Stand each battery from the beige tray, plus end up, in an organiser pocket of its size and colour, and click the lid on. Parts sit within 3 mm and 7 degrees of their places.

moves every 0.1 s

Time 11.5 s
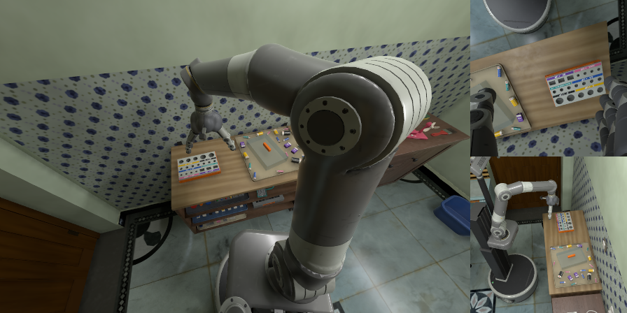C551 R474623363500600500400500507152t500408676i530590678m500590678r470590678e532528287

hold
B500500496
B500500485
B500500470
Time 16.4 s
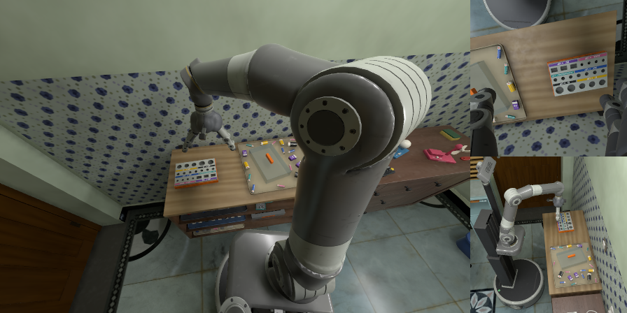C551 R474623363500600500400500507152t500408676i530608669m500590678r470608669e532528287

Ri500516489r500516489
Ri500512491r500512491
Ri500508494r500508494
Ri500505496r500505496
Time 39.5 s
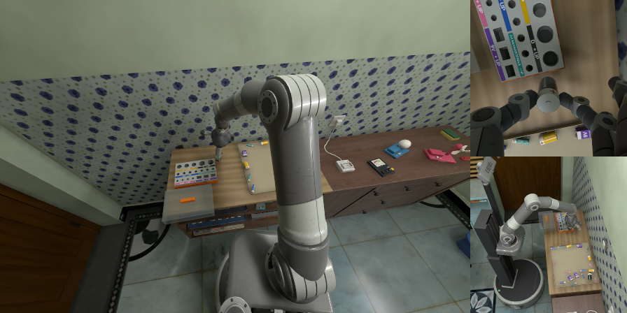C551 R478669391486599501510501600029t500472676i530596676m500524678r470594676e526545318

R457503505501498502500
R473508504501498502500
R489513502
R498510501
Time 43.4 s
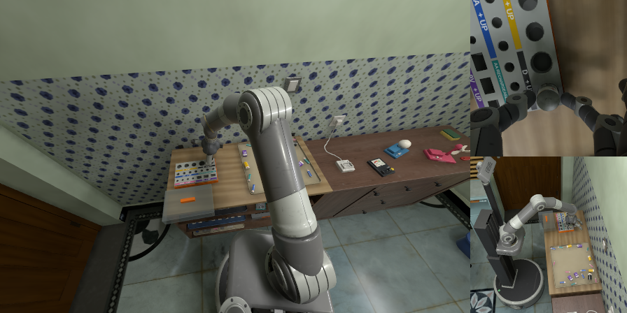C551 R463685393487599502507499600036t500469676i530610668m500529679r470610668e516555327

R500494499t500501500i500515490m500500499r500513491
R500483499i500510492r500510492
R510476500500499500500i500506495r500507494
R528477501500496499500r500505496
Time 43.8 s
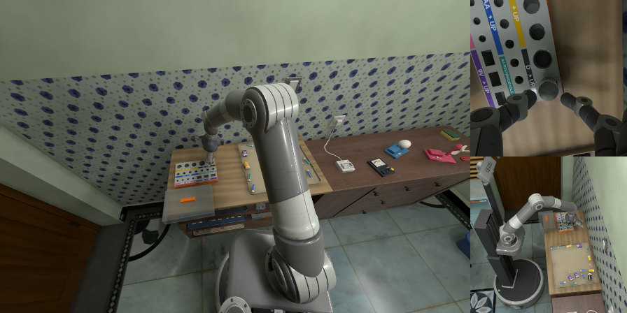C551 R465679393487599502506499600036t500470676i530621661m500528678r470622659e518552324

R544484501499494499500t500502500m500498500
R551493502499493499500t500505499i500502498m500493499r500498502
R552499502499493498500t500502500i500503497m500498500r500501500
R551501501500492498500t500505498i500502498m500493498r500498502
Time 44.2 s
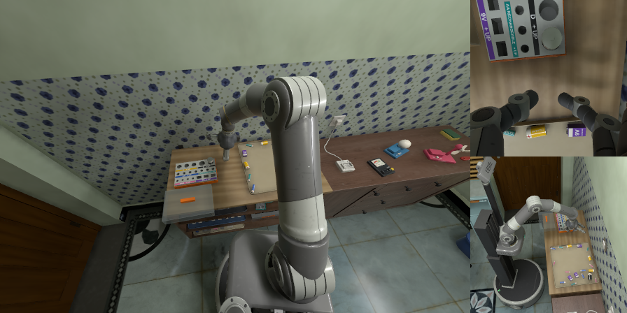C551 R489675393489599500495499600029t500472676i530620661m500524677r470624657e529547322

R551500500500492498500t500500501i500505496m500501500r500501499
R553501500500493498500t500499501m500502501
R554502502500493498500r500503497e527498499
R554502502499492498500t500499500r500504496e527499499
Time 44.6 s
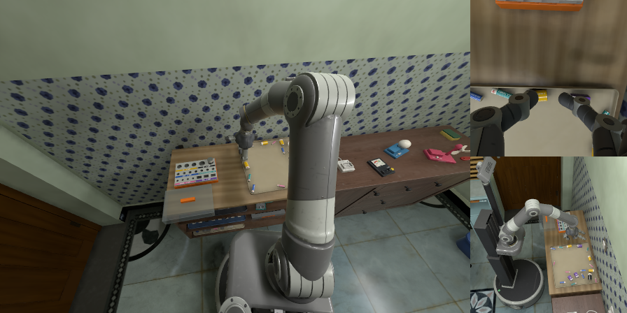C551 R509675394491600500484499599030t500472676i530624657m500525678r470622660e540545320

R553502501499492498500
R552502501500493498500
R553503501500493498500
R553504501500493498500r500503497
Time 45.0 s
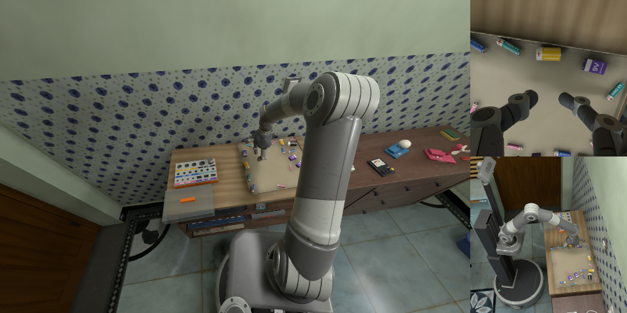C551 R536676394494600498471500596030t500472676i530625657m500526678r470622660e550545320

R552504501500493499500
R552504501501493498500
R553505501501493498500
R552505501500492498500r500503497
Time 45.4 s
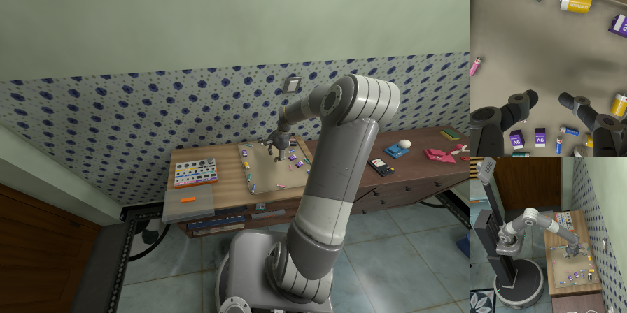C551 R559678395496600499460499592030t500472676i530625657m500526678r470621660e560546319

R552506501500492498500
R552506500501493498500
R552506501501493498500r500503497
R552506501501493499500
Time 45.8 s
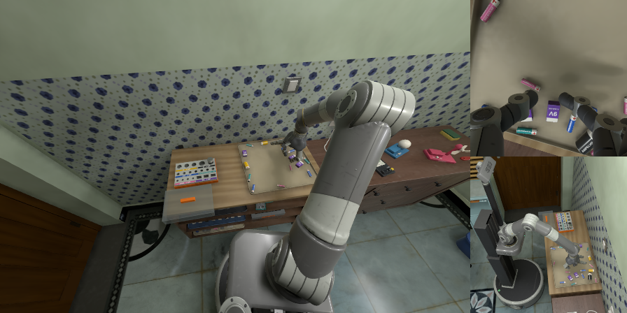C551 R579681395498600499451500587030t500472676i530625657m500526678r470620661e569550320

R551506501501493499500r500503497
R550506500501493498500r500503497
R540508500501494498500r500503497
R525512500500497499500r500503497
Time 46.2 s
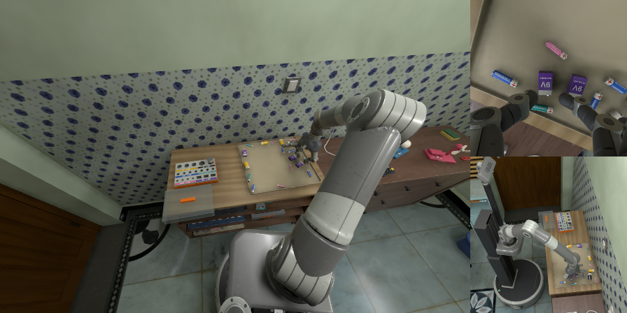C551 R601685395499600500442500581030t500472676i530625657m500526678r470617664e579555320

R511511501500499499500
R503505500
R500500500
hold
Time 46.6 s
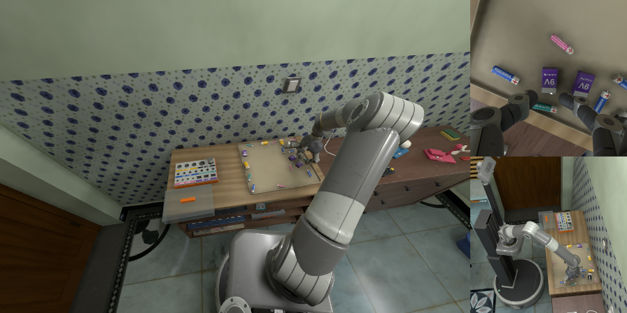C551 R603687395500600500441500581030t500472676i530625657m500526678r470616665e581557321

hold
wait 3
R499500501
hold
R500500500
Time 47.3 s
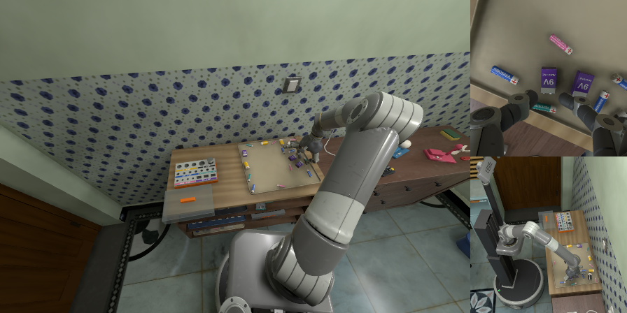C551 R603687396500600500441500581030t500472676i530625657m500526678r470616665e581557321

hold
R500501500
R500508500
R501514500500499500500
R501514500
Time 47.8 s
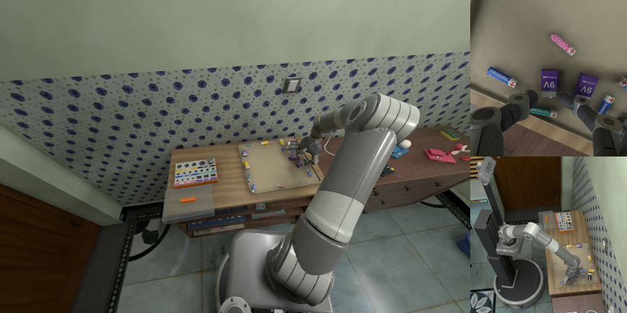C551 R603691395500600500441500581030t500472676i530625657m500526678r470616665e581558322

R501510501
R500508500r500506495
R499507500
R500504500
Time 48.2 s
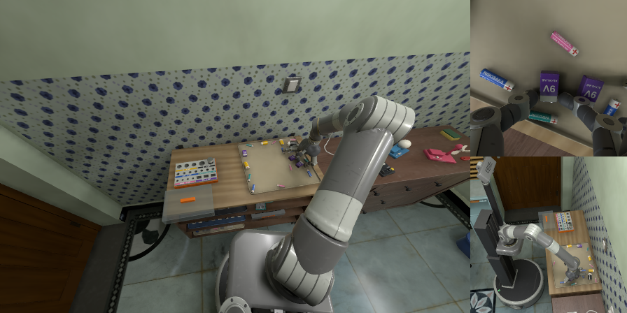C551 R603694396500600500441500581030t500472676i530625657m500525678r470617663e582561324

R500501500r500505496
Rr500505496
Rt500504500m500496500r500506495
Rt500505500m500495500
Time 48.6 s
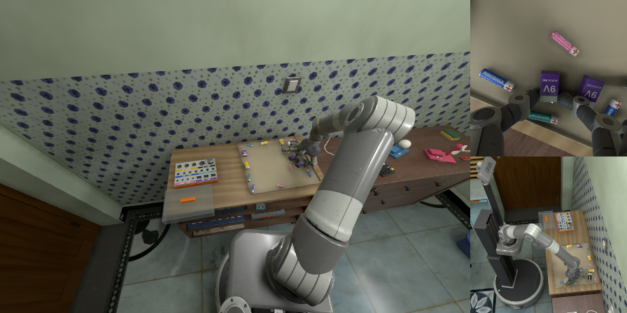C551 R603694396500600500441500580027t500473676i530625657m500523678r470623658e582561324

Rt500505500
R499501501t500506500m500495500
R499500501t500501499i500498501m500499499r500500499
R499498501t500501499i500497502m500499499r500499500
R499494500i500497503
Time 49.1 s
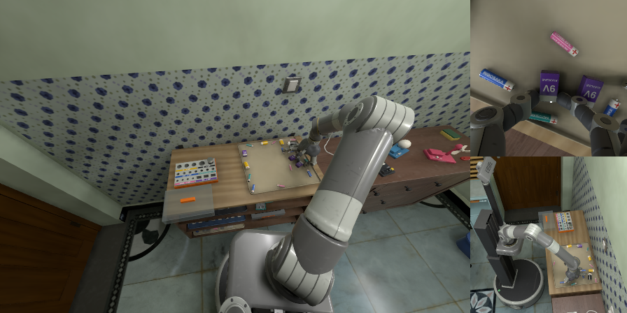C551 R603694396500600500441500580024t500474676i530623658m500522678r470620661e582560324

R499490499i500498502r500502498
R500488499
R499489498501500499500
R497491497502500497500i500499501
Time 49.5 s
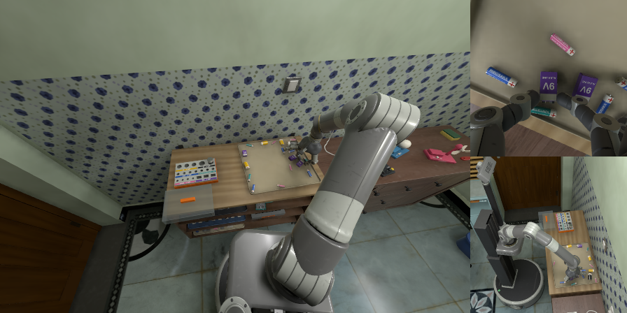C551 R603689395501600501441500580024t500474676i530621660m500522678r470618663e581557321

R495494496505500493500
R493497495508500488500
R492498494510500486500
R491498494510500486500
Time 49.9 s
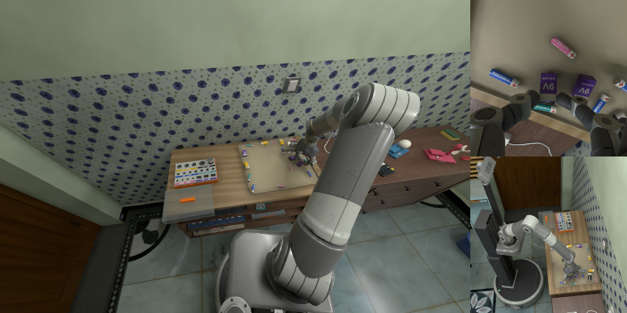C551 R601688394516598512441500581024t500474676i530620661m500522678r470618663e570549319

R492499495509500487500e462487500
R493500495508500488500e461492503
R494501495505500493500e474495502
R494500496498500502500e504499497
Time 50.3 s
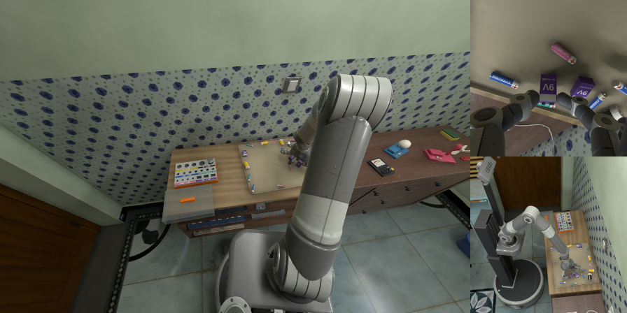C551 R598687392531592523441500581024t500474676i530620661m500522678r470618663e556545319

R497500497493500509500e528502494
R497501497490500514500
R495501498489500516500
R497501499488500516500
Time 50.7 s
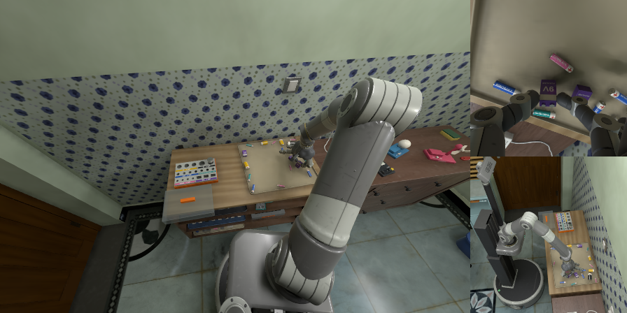C551 R595688390514598510441500581024t500474676i530620661m500522678r470618663e570548317

R499500500489500515500
R500500500494500510500
hold
hold
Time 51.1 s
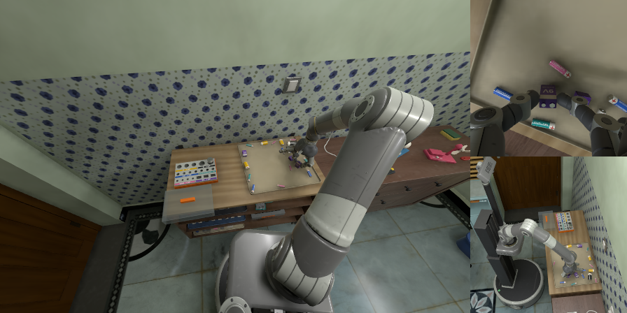C551 R595688390500600500441500581024t500474676i530620661m500522678r470618663e579552318

hold
hold
hold
Rt500503499i500499501m500496499r500503497
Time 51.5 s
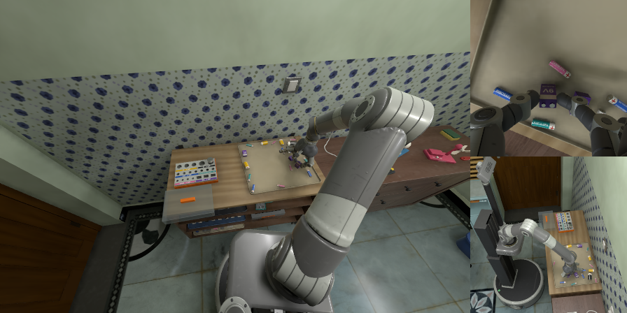C551 R595688390500600500441500581024t500474676i530620661m500522678r470618663e579552318

R499498500i500497502r500502499
R496487499500499500500r500501499
R490477498500497500500i500497502m500496499r500501499
R474477496500494501500i500495503r500499501
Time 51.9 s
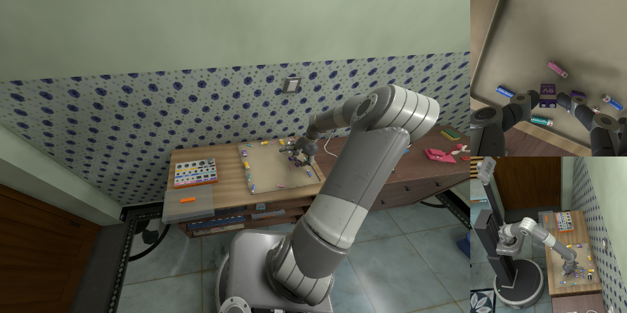C551 R593683389500600500439500579023t500475676i530616664m500521678r470618663e577549315

R458485494500490501500i500495504r500496503
R451490492500487501500i500495503r500497502
R450492492500487502500
R449493492500487502500r500498501
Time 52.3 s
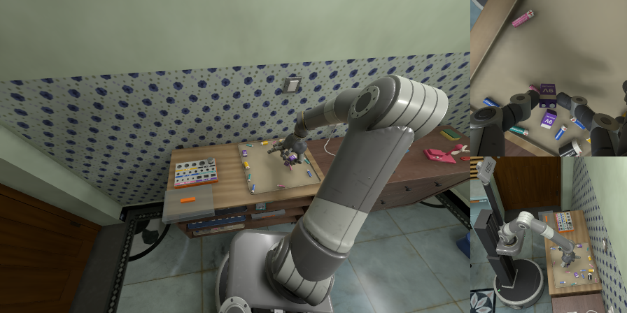C551 R576678386499600501428498569023t500475676i530611667m500521678r470614665e570543311

R450494492500487502500r500497502
R449494492500487502500
R450493492500487502500
R450494493500487502500
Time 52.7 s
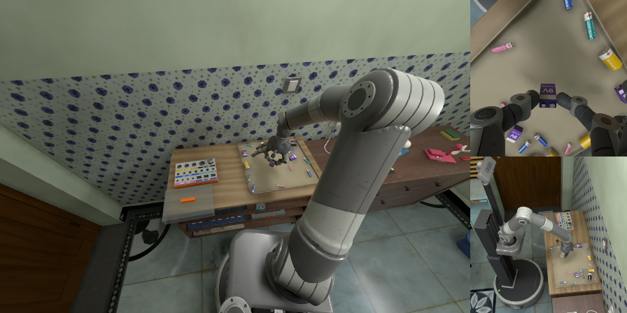C551 R550674382496600501414496551023t500475676i530610667m500521678r470612667e562540309

R450495493500487502500
R449495492499487502500
R449496492499487502500
R450497493500487502500
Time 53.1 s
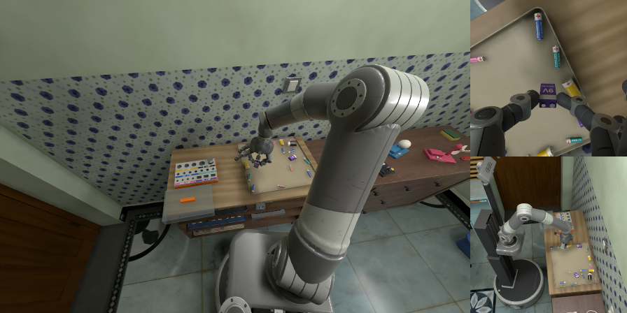C551 R530672379494600499407495535023t500475676i530610667m500521678r470612667e556538309

R450497492500487502500
R450497492499487502500
R449498493499487502500
R449499493500487502500
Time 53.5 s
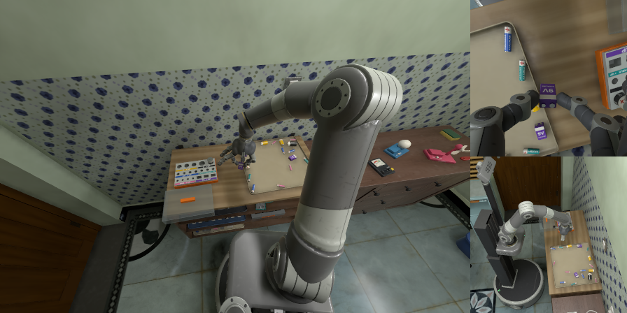C551 R508671376492600497402493516023t500475676i530610667m500521678r470612667e550539312

R449498492500487502500
R450498492499487501500
R450499493499487501500
R451501493499488502500
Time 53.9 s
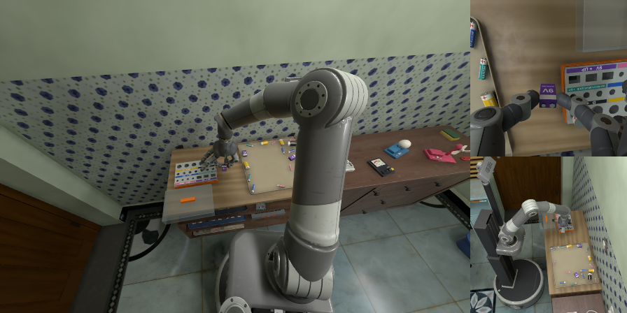C551 R482671372491599494401491493023t500475676i530610667m500521678r470612667e542543318

R456503493500489502500
R471509496500492501500
R487514498
R498511500500499501500
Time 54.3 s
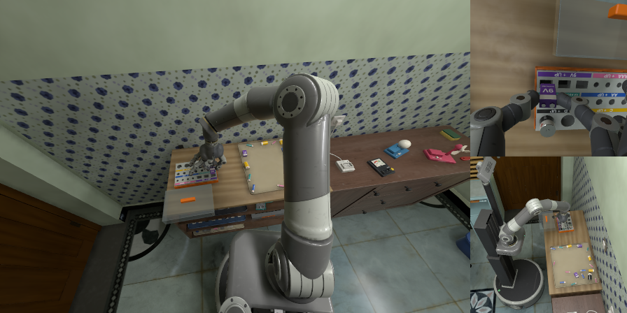C551 R469675370491599492402490482023t500475676i530610667m500521678r470612667e536548323

hold
hold
hold
R500503500501501501500
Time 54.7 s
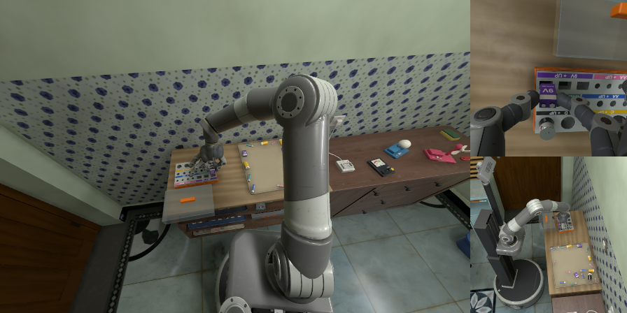C551 R469676370490599492402489481023t500475676i530610667m500521678r470612667e536548324

R500507500
R500508500501500501500t500502500i500502499m500497499
R500507500r500501499
R501505500501500501500i500502499
